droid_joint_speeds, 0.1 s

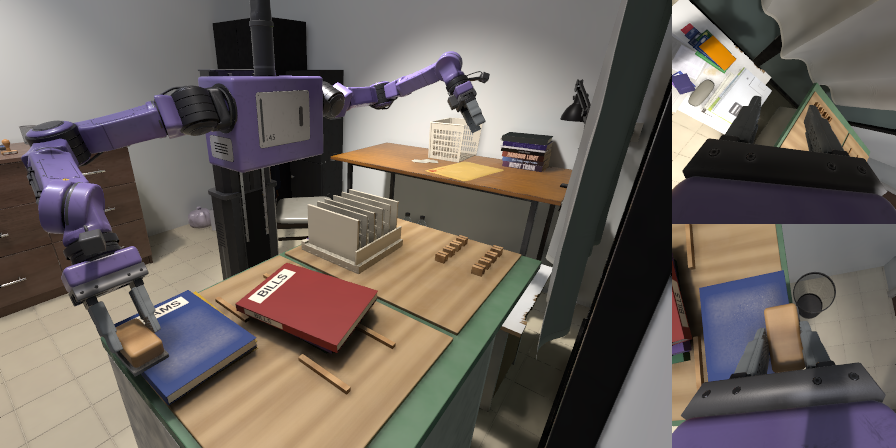R joints 116 114 57 103 69 57 -26, 439 -591 74, 58 1 -81, 2 -100 0, 43. L joints 156 91 42 110 65 83 32, 531 429 283, 61 -11 -79, 42 -79 44, 60. Torso joints 705. Base. Camera 938 -713 433, -60 70 -40, 76 65 0

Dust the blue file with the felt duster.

[-0.07, 0.07, -0.03, 0.54, -0.47, 0.01, 0.63, 0.65, 0.00, 0.01, 0.00, 0.00, 0.00, 0.00, -0.01, 0.36, 0.000, 0.000, 0.000, 0.00]
